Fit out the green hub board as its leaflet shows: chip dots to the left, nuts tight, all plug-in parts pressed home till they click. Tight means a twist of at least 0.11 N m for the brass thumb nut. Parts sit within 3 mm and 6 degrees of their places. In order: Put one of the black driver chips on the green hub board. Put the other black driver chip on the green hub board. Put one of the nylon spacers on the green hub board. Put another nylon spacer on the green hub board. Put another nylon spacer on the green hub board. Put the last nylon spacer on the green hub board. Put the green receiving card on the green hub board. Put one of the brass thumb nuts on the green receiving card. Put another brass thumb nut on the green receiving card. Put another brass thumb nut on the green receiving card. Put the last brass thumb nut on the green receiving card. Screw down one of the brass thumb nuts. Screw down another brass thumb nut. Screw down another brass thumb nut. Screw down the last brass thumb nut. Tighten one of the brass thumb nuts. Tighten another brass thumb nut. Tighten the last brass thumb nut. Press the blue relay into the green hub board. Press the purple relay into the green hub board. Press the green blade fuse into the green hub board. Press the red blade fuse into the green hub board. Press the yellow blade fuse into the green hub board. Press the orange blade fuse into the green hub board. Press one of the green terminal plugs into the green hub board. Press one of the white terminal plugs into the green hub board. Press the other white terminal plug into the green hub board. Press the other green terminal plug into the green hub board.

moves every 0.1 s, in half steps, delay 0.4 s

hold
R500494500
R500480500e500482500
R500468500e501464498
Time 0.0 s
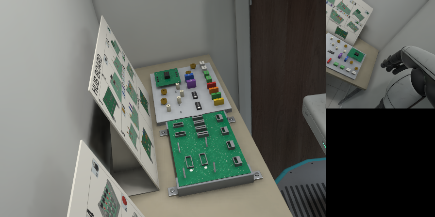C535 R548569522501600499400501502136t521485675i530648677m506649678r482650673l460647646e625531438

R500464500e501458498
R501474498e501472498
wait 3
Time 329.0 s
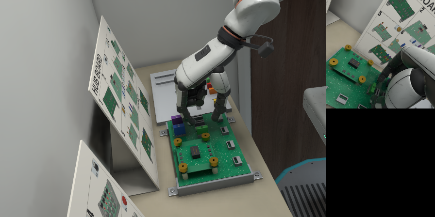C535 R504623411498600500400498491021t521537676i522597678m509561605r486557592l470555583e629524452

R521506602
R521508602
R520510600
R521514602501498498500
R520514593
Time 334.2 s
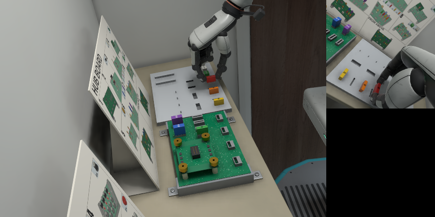C535 R514629469498600499400498490012t522542676i522588678m510564589r486560580l469559573e636525442

R477488397
R477492394
R478496396
R479502404
R480504410
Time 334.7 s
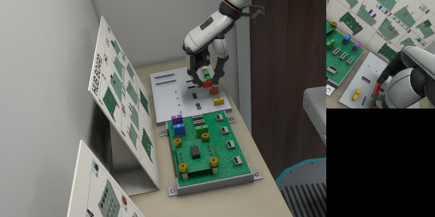C535 R509624449499600500401499490012t522542676i522588678m510564589r486560580l469559573e639525447

R484508423
R488510439
R491512460
R496512476
R500508490497498500500
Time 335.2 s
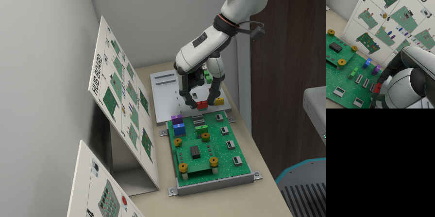C535 R502623422499600500401499490012t522542676i522588678m510564589r486560580l469559573e630524451

hold
hold
hold
hold
R500498503
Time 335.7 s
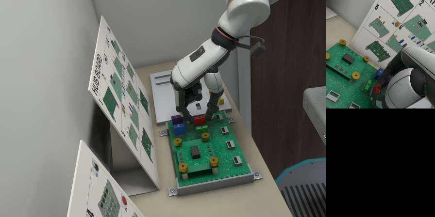C535 R501626414499600499401499489012t522542676i522588678m510564589r486560580l469559573e626523450

hold
hold
hold
R502500501
R502502501
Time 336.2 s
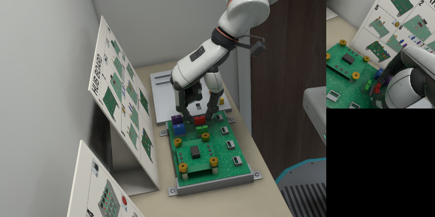C535 R501626414499600499401499489012t522542676i522588678m510564589r486560580l469559573e626523450

R502504501
hold
R500504500
R500504500
R499504502
R497504500
R502502501
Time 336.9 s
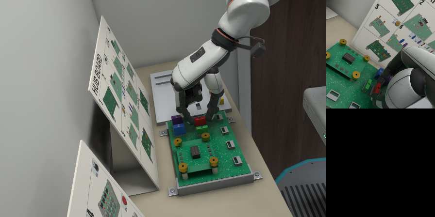C535 R501627414499600499401498489012t522542676i522588678m510564589r486560580l469559573e626523450

R506504502
hold
R500504503
R499504502
hold
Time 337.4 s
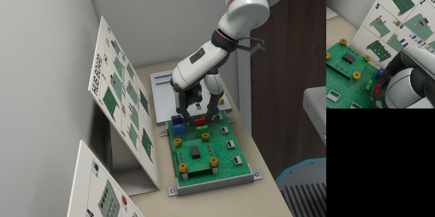C535 R501628414499600499401498489012t522542676i522588678m510564589r486560580l469559573e626523450

hold
R502508501t502516495i503485495m499500502l500500501
R501512498502502501500t502526491i504475491r500500501
R501514498t503528490i505473490m500500501r500501500
R502516501t503528491l501500499
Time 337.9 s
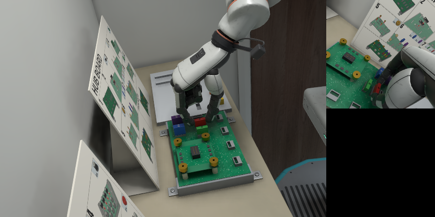C535 R501628414499600499401498489012t522542676i522588678m510564589r486560580l469559573e625523450

R500518503501502498500i505473490m500501499
R502520501r499500499
R502524501
R502522501
hold
